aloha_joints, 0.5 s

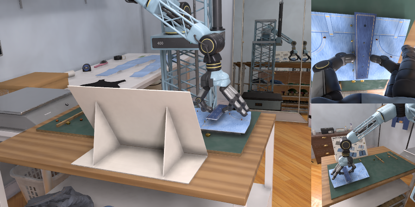R joints 5 69 58 100 -71 52 -8, 629 395 55, 1 7 -100, -1 100 7, 37, tips 0 -31 158, 30 111 167, 0 28 160, -30 113 166. Torso joints 580. Base. Camera 1952 777 520, -86 -43 -29, -43 90 -7
[0.091, 1.209, 1.004, 1.738, -1.241, 0.913, -0.146, 0.24, 0.000, -0.031, 0.158, 0.030, 0.111, 0.167, 0.000, 0.028, 0.160, -0.030, 0.113, 0.166, 0.580, 0.000, 0.000, 0.000]

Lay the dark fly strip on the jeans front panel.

[0.142, 1.207, 0.996, 1.773, -1.257, 0.895, -0.150, 0.14, 0.000, -0.030, 0.157, 0.030, 0.111, 0.167, 0.000, 0.025, 0.159, -0.030, 0.116, 0.164, 0.580, 0.000, 0.000, 0.000]
